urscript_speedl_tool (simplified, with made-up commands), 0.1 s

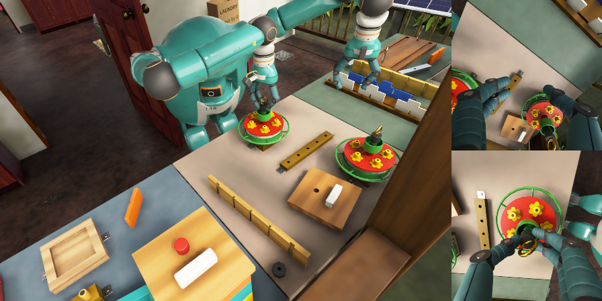R 74 507 708, 1 100 -2, -70 2 72, 15, tips 0 -17 145, 12 16 146, -12 14 146. L 346 462 720, -1 100 3, 94 2 -33, 53, tips 0 36 145, 12 -35 147, -12 -35 147. Base. Camera 654, -7 70 71, 99 10 0

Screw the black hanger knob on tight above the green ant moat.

right: speedl(in_tool([0.006, 0.000, 0.008, -0.01, 0.05, 2.08]), a=5)
right: rq_move(254)
right: set_thumb([0.000, 0.000, 0.000])
right: set_index([0.000, 0.000, 0.000])
right: set_middle([0.000, 0.000, 0.000])
left: speedl(in_tool([0.000, 0.000, 0.000, 0.00, 0.00, 0.00]), a=5)
left: rq_move(146)
left: set_thumb([0.000, 0.000, 0.000])
left: set_index([0.000, 0.000, 0.000])
left: set_middle([0.000, 0.000, 0.000])
set_base([0.000, 0.000, 0.00])
